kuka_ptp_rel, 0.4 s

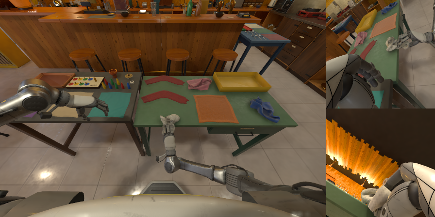R joints 16 19 -73 71 -104 -81 132, 508 -17 804, 97 9 -21, 21 2 98, 0, tips 18 45 133, 24 60 135, 6 60 135, -11 56 131. L joints 6 83 -9 134 92 -57 -16, 461 343 1000, 0 0 -100, -50 87 0, 69, tips 12 -8 134, 25 -94 135, 7 -93 135, -11 -94 131. Torso joints 763. Base. Head 0 50. Camera 131 2 1458, 64 0 -77, 0 -100 0

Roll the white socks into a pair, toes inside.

R: PTP_REL {A1 -0.36, A2 2.70, A3 1.57, A4 9.94, A5 4.79, A6 5.53, A7 -8.04}
L: GRIP(69.3)
